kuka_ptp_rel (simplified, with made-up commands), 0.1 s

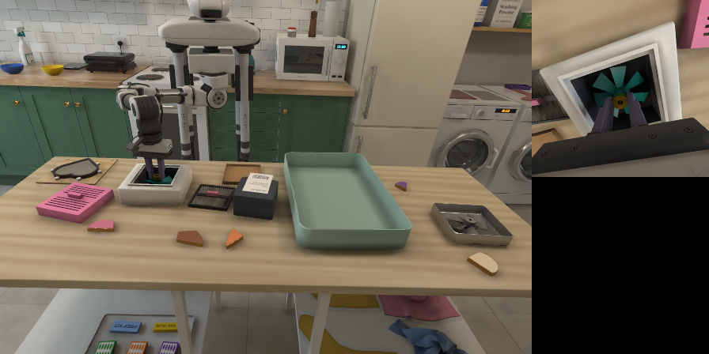R joints 67 96 -81 91 -84 99 -141, 746 -197 63, -1 0 -100, -24 -97 1, 24. Torso joints 554. Base. Camera 1665 -6 567, -85 16 -50, 16 99 3

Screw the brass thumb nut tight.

PTP_REL {A1 0.03, A2 0.38, A3 -0.41, A4 -0.15, A5 0.41, A6 -0.40, A7 11.72}
GRIP(0.1)
